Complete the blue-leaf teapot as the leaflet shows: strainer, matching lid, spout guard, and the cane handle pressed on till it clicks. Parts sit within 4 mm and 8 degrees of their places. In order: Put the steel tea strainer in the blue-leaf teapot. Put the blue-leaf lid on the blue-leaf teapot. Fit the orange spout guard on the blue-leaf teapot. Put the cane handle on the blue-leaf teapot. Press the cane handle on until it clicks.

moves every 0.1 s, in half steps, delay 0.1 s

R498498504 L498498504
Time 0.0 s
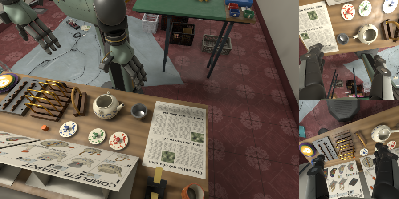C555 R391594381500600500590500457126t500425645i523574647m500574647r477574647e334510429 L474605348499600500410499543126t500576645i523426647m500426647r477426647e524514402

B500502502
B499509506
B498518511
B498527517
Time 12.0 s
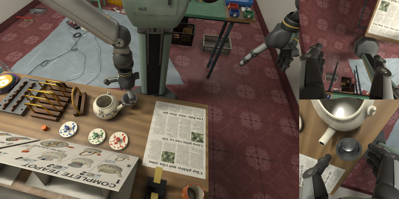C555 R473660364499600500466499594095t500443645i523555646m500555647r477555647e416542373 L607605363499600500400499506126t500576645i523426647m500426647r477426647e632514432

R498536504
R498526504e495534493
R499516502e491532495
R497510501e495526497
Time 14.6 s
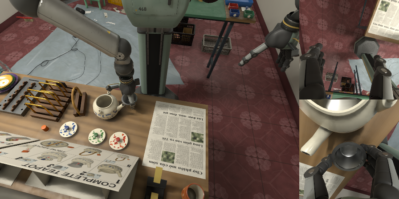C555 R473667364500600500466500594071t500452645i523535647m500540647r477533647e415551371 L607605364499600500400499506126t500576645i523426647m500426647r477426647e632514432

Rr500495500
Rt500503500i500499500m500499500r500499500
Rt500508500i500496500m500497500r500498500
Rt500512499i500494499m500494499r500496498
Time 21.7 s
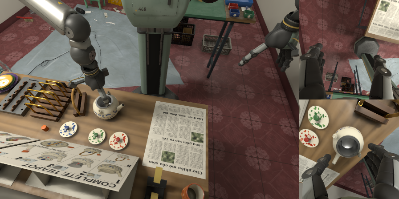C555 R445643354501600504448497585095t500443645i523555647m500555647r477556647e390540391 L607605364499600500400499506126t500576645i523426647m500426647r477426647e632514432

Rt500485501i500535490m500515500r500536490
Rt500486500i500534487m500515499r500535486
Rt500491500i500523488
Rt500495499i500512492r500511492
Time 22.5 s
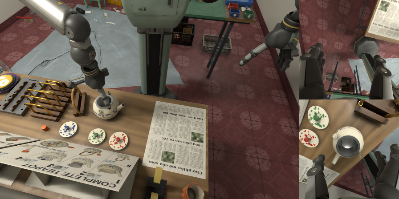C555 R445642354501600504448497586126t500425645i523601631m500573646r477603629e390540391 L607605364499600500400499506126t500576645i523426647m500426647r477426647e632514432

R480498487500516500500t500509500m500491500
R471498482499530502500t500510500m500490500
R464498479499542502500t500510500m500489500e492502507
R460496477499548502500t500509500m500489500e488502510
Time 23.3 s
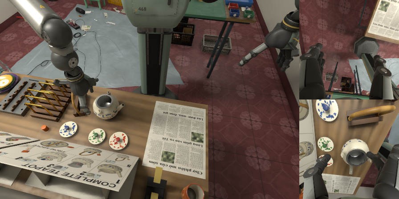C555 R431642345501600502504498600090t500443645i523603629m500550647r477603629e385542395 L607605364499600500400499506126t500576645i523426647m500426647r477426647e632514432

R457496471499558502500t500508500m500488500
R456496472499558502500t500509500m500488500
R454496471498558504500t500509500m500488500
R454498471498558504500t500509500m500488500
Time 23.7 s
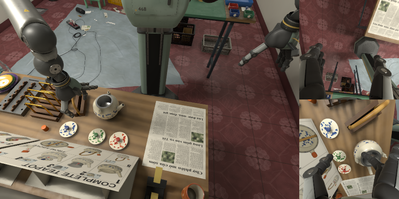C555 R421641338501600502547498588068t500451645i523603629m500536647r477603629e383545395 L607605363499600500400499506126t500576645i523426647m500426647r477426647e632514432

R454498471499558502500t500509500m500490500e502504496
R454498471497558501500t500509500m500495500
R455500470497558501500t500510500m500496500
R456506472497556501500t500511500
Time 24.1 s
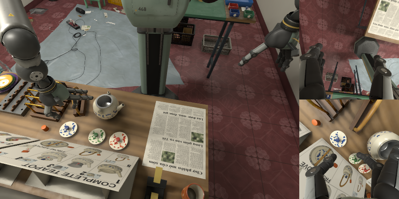C555 R411641331500600501581499559048t500460645i523603629m500526647r477603629e383547395 L607605364499600500400499506126t500576645i523426647m500426647r477426647e632514432

R459510474499548502500t500512500
R469510482500530500500t500502499m500496499
R483510489498512499500t500504499i500498502m500491498r500498502
R493510496t500502500i500499500m500501500r500499500
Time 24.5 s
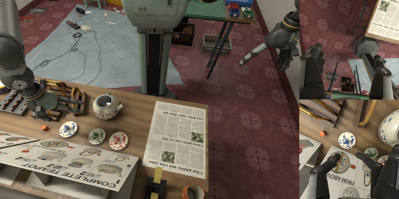C555 R403644326501600500594499533036t500469645i523603629m500523646r477603629e384549393 L606605363499600500400499506126t500576645i523426647m500426647r477426647e632514432

R497510501t500504501m500503501
R498510504t500504500i500501499r500501499
R499510502t500502500m500498500
R499510502t500502500i500502498m500501500r500502498
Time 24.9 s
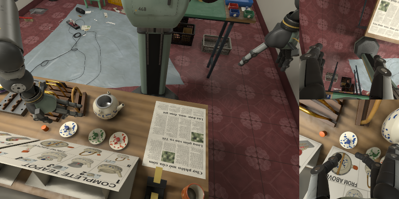C555 R402646326501600500595500533033t500473645i523599632m500523647r477600632e384551393 L607605364499600500400499506126t500576645i523426647m500426647r477426647e632514432

R501510503i500504496r500504497
R501506503
R501502503t500501500i500503498m500501500
R499500502r500501499
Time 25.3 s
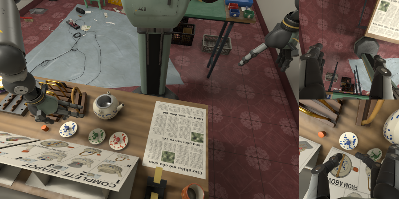C555 R402648326500600500594500533033t500474645i523600632m500524647r477602629e384551393 L607605364499600500400499506126t500576645i523426647m500426647r477426647e632514432

Ri500504497
Ri500502498
hold
hold
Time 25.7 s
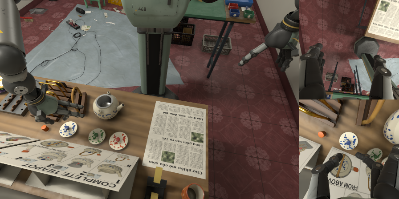C555 R402648325501600500594500533033t500474645i523602630m500524647r477602629e384552393 L607605364499600500400499506126t500576645i523426647m500426647r477426647e632514432

Ri500502498
R501498503i500503497
R504498502
hold
hold
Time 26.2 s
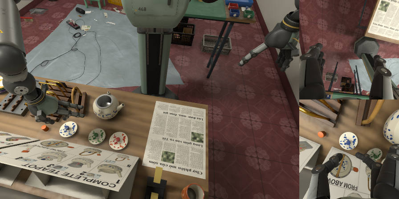C555 R403648325501600500594500533033t500474645i523600631m500524647r477602629e384552393 L607605364499600500400499506126t500576645i523426647m500426647r477426647e632514432

hold
R496518507502500501500
R494540511
R495558509e506520489
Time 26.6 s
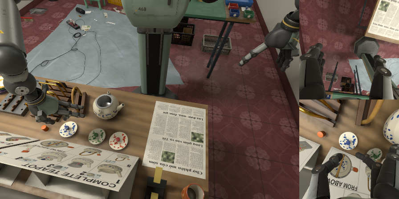C555 R402651326500600501594500533033t500474645i523600631m500524647r477602629e384554392 L607605364499600500400499506126t500576645i523426647m500426647r477426647e632514432

R497566505e506526488
R500560504
R501548503
R501536503
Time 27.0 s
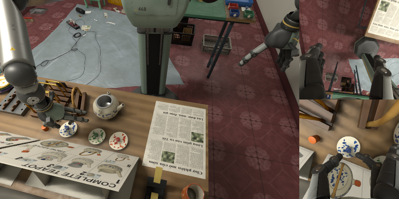C555 R402664327500600501594500533033t500474645i523600631m500524647r477602629e385559390 L606605363499600500400499506126t500576645i523426647m500426647r477426647e632514432

R501526503
R499514502
R500508500
hold
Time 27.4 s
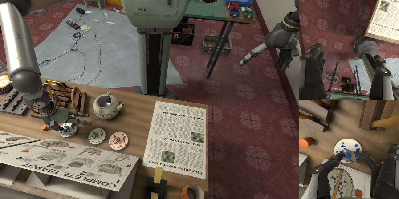C555 R402670327500600501594500533033t500474645i523600631m500524647r477602629e385561389 L607605364499600500400499506126t500576645i523426647m500426647r477426647e632514432

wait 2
Rt500504500i500502498m500497500
Rt500505500m500495500
Rt500505500
Rt500505500i500503497m500495500
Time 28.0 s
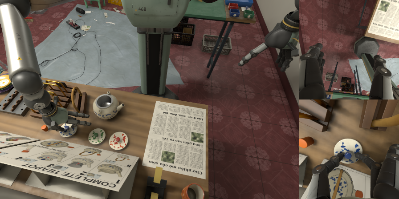C555 R402670327500600500594500533027t500477645i523600632m500521647r477602629e385562389 L607605364499600500400499506126t500576645i523426647m500426647r477426647e632514432

Rt500505500m500495500
Rt500505500m500495500
Rt500505500m500495500
Rt500505500m500495500
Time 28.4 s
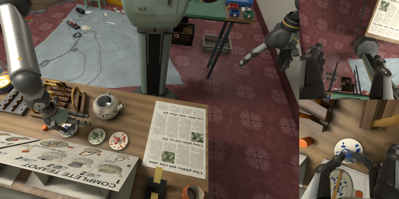C555 R402670327500600500594500533016t500482645i523599632m500516647r477602629e385562389 L607605364499600500400499506126t500576645i523426647m500426647r477426647e632514432

Rt500502499m500496499
Rt500506497i500501499m500489495r500497503
Rt500511495i500498502m500482492r500494505
Rt500513494i500495504m500481491r500494505
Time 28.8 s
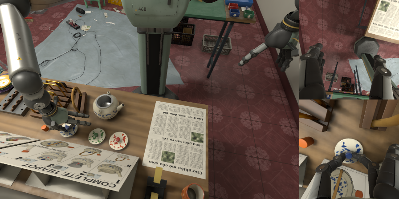C555 R402670327500600501594500533013t500483645i523598633m500514646r477600631e385562389 L607605364499600500400499506126t500576645i523426647m500426647r477426647e632514432

R500494500t500513495i500494505r500494505
R501486498500498500500i500494504r500494505
R503474495500494500500i500495504r500494505e501498498
R505464491499486502500r500494504e504494497
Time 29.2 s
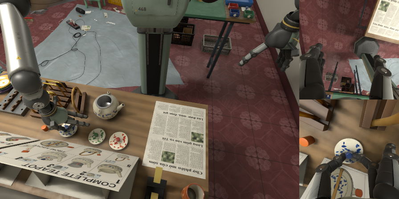C555 R402667326500600500594500535012t500484644i523590640m500514646r477593637e385561389 L607605363499600500400499506126t500576645i523426647m500426647r477426647e632514432

R507458490500476500500
R514450491500464500500r500497502
R520444497500454500500r500496503
R527444505500446500500
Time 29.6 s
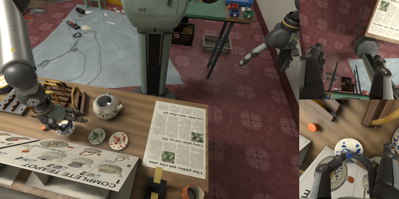C555 R405658324500600500582500557012t500484644i523589640m500514646r477589640e386556389 L607605363499600500400499506126t500576645i523426647m500426647r477426647e632514432

R532444512500442500500i500499501r500498501
R537448519500442500500r500501499
R541454526500444500500
R542460531500444500500
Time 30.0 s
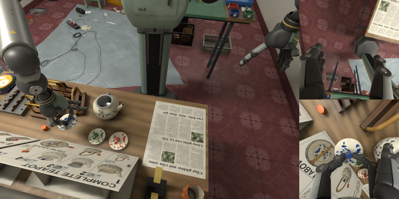C555 R413647327500600500550500587012t500484644i523588641m500514646r477584643e386549391 L607605364499600500400499506126t500576645i523426647m500426647r477426647e632514432

R544464537502442501500
R545468539502442501500e503470506
R548470538501442498500e503470508
R548474541501442498500
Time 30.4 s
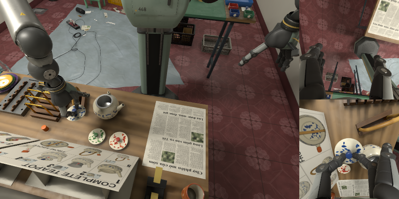C555 R423640335499600500508500600012t500484644i523587641m500514646r477584643e386542393 L607605363499600500400499506126t500576645i523426647m500426647r477426647e632514432

R547478545500444500500
R545480544500444500500
R547482545501442498500
R547486547503442499500
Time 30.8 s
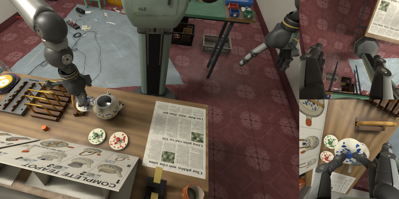C555 R434636344500600500465500593012t500484644i523587641m500514646r477584643e386539395 L607605364499600500400499506126t500576645i523426647m500426647r477426647e632514432

R545492544500446500500e513482496
R542502540500450500500
R533510533501460498500
R520514522501476498500
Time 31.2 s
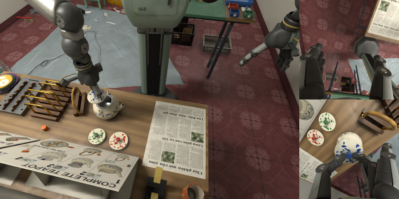C555 R443636352500600500433500574012t500484644i523587641m500514646r477584643e388536394 L607605364499600500400499506126t500576645i523426647m500426647r477426647e632514432

R511516513501488498500
R506516510500494500500
R502516505500496500500
R501518503
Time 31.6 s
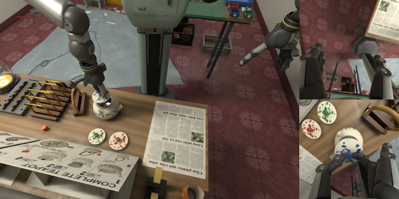C555 R445640354500600500428500569012t500484644i523587641m500514646r477584643e389538392 L607605363499600500400499506126t500576645i523426647m500426647r477426647e632514432

R499516502
R499512502
R499508502
R498506504
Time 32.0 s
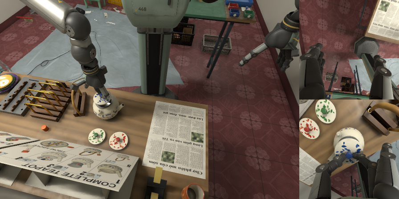C555 R445643354500600500428500569012t500484644i523587641m500514646r477584643e389540391 L607605364499600500400499506126t500576645i523426647m500426647r477426647e632514432

hold
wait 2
R499500502
R501506503499500502500
R501508503
